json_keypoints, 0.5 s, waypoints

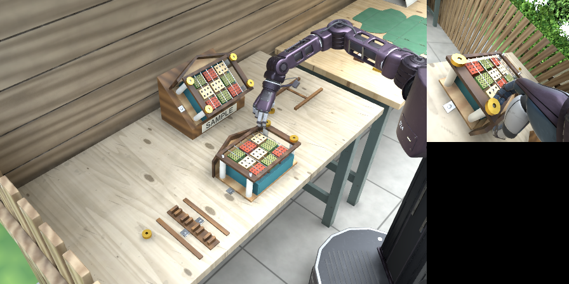R 509 -227 118, 0 0 -100, 52 86 0, 38, tips -4 13 102, 20 63 105, 5 63 105, -9 34 55, -18 33 49. Base. Camera 717 925 1076, -1 -74 -67, -100 2 0
{"arm": {"points": [509.3, -226.4, 238.2, 493.9, -251.2, 118.3, 523.8, -201.9, 118.1], "thumb": [-3.7, 13.1, 102.2], "index": [20.2, 63.3, 104.8], "middle": [5.3, 63.3, 104.8], "ring": [-8.5, 34.0, 55.1], "little": [-18.2, 33.3, 49.3]}, "base": [0.0, 0.0, 0.000]}

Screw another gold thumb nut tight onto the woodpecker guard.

{"arm": {"points": [506.1, -221.7, 240.2, 490.4, -246.5, 120.5, 519.5, -198.4, 119.9], "thumb": [12.2, 14.8, 104.4], "index": [20.1, 62.7, 104.8], "middle": [5.3, 63.4, 104.8], "ring": [-8.6, 34.1, 53.9], "little": [-17.9, 33.3, 48.7]}, "base": [-0.2, 0.4, 0.001]}
